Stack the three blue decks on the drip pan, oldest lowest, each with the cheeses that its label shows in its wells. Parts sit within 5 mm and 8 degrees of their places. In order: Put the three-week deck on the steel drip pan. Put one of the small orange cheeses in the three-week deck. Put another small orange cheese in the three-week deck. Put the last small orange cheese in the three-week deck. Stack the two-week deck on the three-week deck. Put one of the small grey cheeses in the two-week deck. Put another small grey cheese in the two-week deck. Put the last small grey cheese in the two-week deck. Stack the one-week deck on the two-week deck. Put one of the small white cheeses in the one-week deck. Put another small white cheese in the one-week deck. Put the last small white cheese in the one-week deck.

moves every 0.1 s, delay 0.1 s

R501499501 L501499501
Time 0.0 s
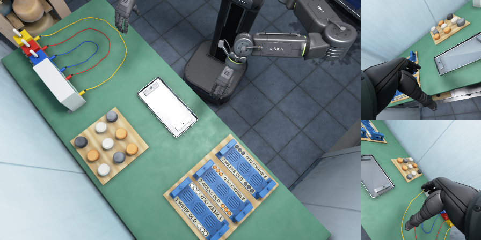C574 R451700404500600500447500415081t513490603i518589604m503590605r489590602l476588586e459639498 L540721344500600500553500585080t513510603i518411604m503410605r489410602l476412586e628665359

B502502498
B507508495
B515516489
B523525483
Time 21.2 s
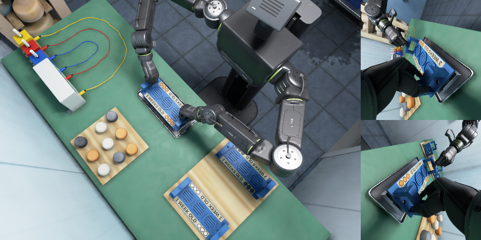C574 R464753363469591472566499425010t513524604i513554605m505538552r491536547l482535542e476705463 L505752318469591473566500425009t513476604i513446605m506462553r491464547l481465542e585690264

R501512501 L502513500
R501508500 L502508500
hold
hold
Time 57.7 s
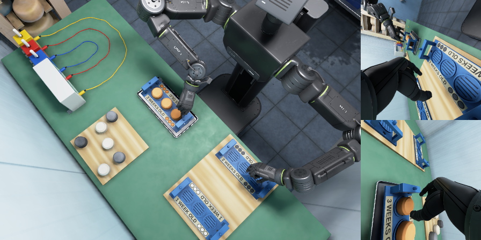C574 R505748327460592494500493400029t513511604i513567605m506537562r491534555l482533550e473680406 L577748254463587467567500426030t513490604i513432605m506464562r491466556l482467550e668708289

R555498461498478509500 L526501485495501505500
R555501461498478509500t500500501 L526500485495501505500
R554502461498478509500e532501449 L525500485495500505500
R554503461498478509500e534501452 L524501487496500504500
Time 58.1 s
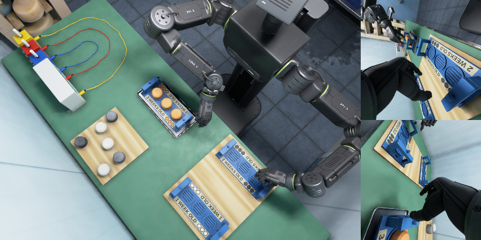C574 R523748313454587482525493403030t513510605i513568605m506537562r492534556l482533550e480678387 L586749248457582463566500425030t513490604i513432605m506464562r491466556l482467550e672711294

R554503461498478509500e537501455 L522501488496500504500
R554503462498478509500e534511459 L519502490497500503500
R553503463498479509500e527525464 L516503492497500503500
R549504465498481508500e521537469 L512505494497500502500
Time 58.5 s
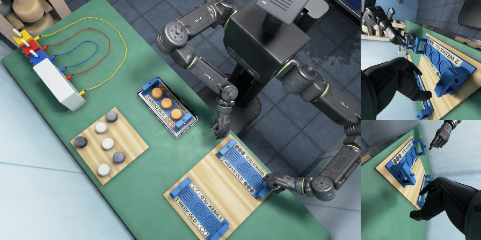C574 R540749299451581470548496412030t513510605i513568605m506537562r492534555l482533550e492679371 L593750243454579459566500425030t513490604i513432605m506464562r491466556l482467550e674713297

R542505470498483507500e516543475 L509506496498500502500
R531507477498487505500e512540482 L506505498
R519509485498491503500e507533489 L503504499
R509508492e504523494
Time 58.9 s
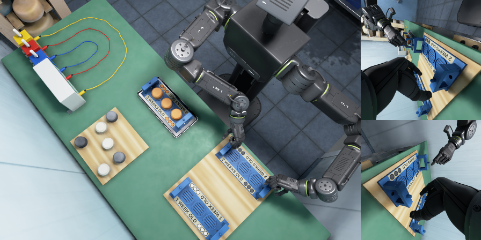C574 R554750289451577460564500423030t513510605i513568605m506537562r492534555l482533550e498691362 L595752241452577458566500425030t513490604i513432605m506464562r491466556l482467550e675714299

Re502514497 L500501501
R501502501
hold
hold
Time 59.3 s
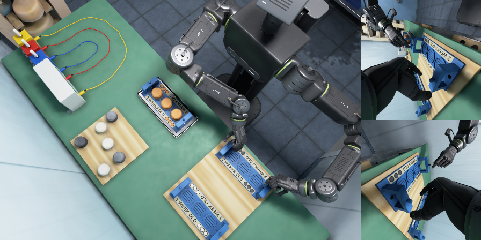C574 R555752287452577458566500424030t513510605i513568605m506537562r492534555l482533550e499696361 L595752241452577458566500425030t513490604i513432605m506464562r491466556l482467550e675714299

hold
hold
R500499501
L500498502
L499498503
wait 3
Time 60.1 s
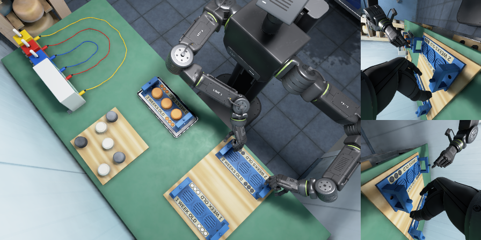C574 R555752287452577458566499425030t513510605i513568605m506537562r492534555l482533550e499697361 L595752241452577458566500425030t513490604i513432605m506464562r491466556l482467550e675714299

hold
R500503501t500505500i500495500 L500503501t500495500i500505500
R500508501e499512500 L501508501
R499516501500499501500i500495500e498526500 L501516501t500495500i500505500e499503499
R499522501t500504500i500495500e498535502 L501522501t500496500i500506500e498504498
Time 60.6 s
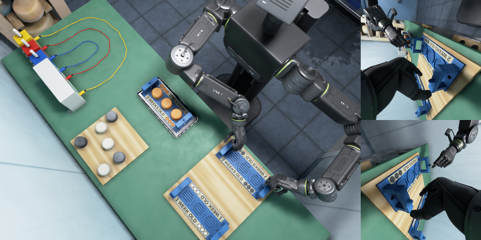C574 R555753287452577457566499425025t513513605i513565605m506537562r492534555l482533550e499698361 L595753241452577458566500425025t513487604i513435606m506464562r491466556l482467550e675714299

R499521501t500505500i500495500e497534503 L500521501t500496500i500506500
R500517502500500500500i500495500e500528502 L500517501t500496500i500506500
R500510502t500505500i500495500 Lt500496500i500506500
Rt500506500i500495500 Lt500496500i500506500
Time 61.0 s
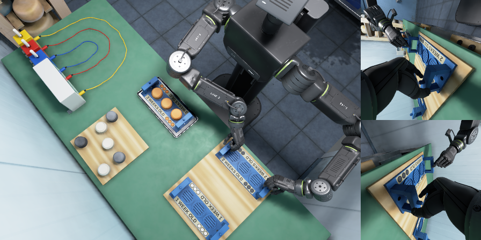C574 R555760287452576457566500425017t513518605i513559605m506537562r492534555l482533550e498708361 L595760241452577458566500425017t513483604i513442606m506464562r491466556l482467550e675716299

Rt500506500i500495500 Lt500496500i500501500
Rt500506500i500499500 L500500501t500496500
Rt500506498i501493498 Lt500495500
Rt502518494i503481494m500500498r500500498l500500498 Lt500496499i501508498
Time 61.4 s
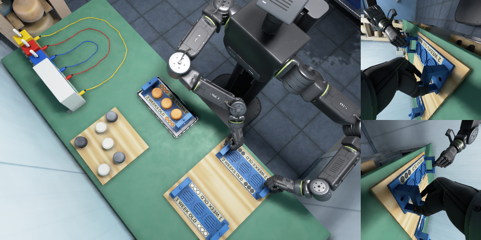C574 R555761287452576457566500425011t513523605i512557606m506537562r492534555l482533550e498710362 L596761241452577458566500425012t513478605i512443606m506464562r491466556l482467550e675716299

Rt503528488i505471487m500500497l501500498 Lt501484495i503520493m500500498r500500498l501500498
Rt504532485i506469484r500500497 Lt503474489i506530486m500500497
Ri506469484m500500497l501500498 Lt504470486i507532484r500500497
Rr500500498 Li506531485m500500497l501500498
Rm500500497r500500498l500500498 Lm500500497r500500498
Ri506469485r500500498l500500498 Lr500500498l500500498
R500496501 L500496501m500500497r500500498l500500498
R500491501m500500498r499500498l500500498e500501500 L500491501499500500500
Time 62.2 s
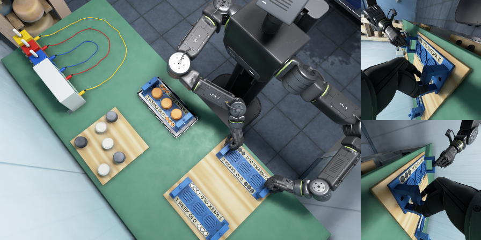C574 R555761287452576457566500425008t513525604i513555605m506537556r492534551l483533546e498710362 L595761241452577458566500425009t513476604i513446605m506463557r492466552l483467547e675715298

R498482503e496502503 L498481504m500500497r500500498l500500498
R493471508m500500498r500500498l500501498e490503508 L493470508
R483464516e481497515 L483463516
R471462525e471488524 L472462525t503470487m500499499r500499498l500499499
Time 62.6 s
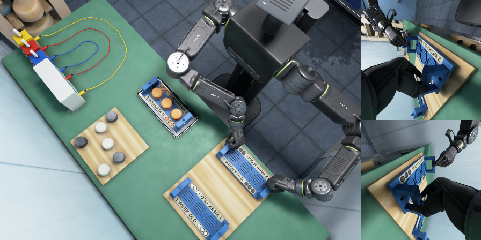C574 R555758287452577457566500425008t513525604i513555605m506537555r492534549l482533545e497710363 L595758241452577457566500425009t513477604i513447605m506463555r492466550l482467545e675716299

R461466533t503530486m500501499r500501499l500501499e462483534 L462466533
R455470537e461481540 L456470538
R453473540e461481546 L453473540
R452474540e462481551 L452474541
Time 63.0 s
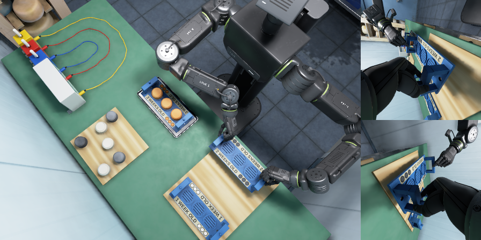C574 R544745297452576457567500425009t513525604i513555605m506538553r492534548l482534543e486706373 L584745251452577457566499425009t513477604i513446605m506462553r492465548l482466544e675714298

R452475541r499501499l500501500 L452475541m500500499r500499499l500499499
R451476541 L452476541
R451479541e473493564 L451479542
R450482542e477493570 L451482542
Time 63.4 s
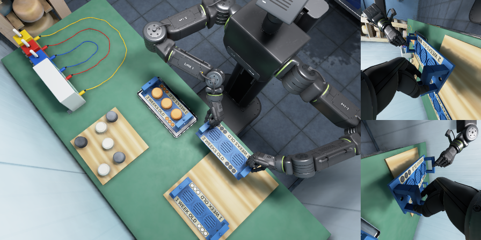C574 R528737310452576457566500425009t513525604i513555605m506538553r491535547l482535543e474701391 L569737264452577457566499425009t513476604i513446605m506462553r492465547l482465543e671709292

R449487542 L450487543
R449492543 L449491543
R449494543 L449494544e454473466
R448497544 L449496544e447470467
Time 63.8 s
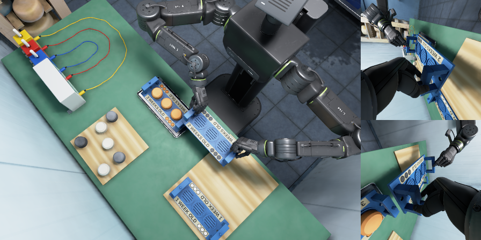C574 R512733323452576457567500425009t513525604i513555605m506538553r491535547l482535543e468699415 L552733277452577457566499425009t513476604i513446605m506462552r492464547l481465543e660704282

R448498544 L449498544e440470469
R448499544 L449499544e434472472
R449498543 L449499544
R449498543 L449498544
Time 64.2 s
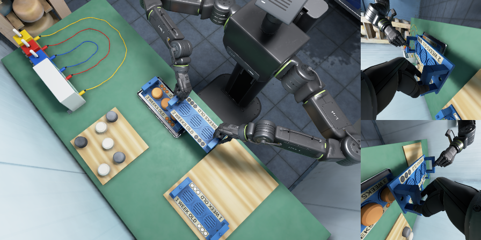C574 R495732338452576457567500425009t513525604i513555605m506538553r491535547l482535543e470699441 L536732292452577457566499425009t513476604i513446605m506462552r492464547l481465543e642694272

R449498543 L449498543
R449498543 L449498543
R451499540 L451500541e424491500
R455501537 L455502538e430495505
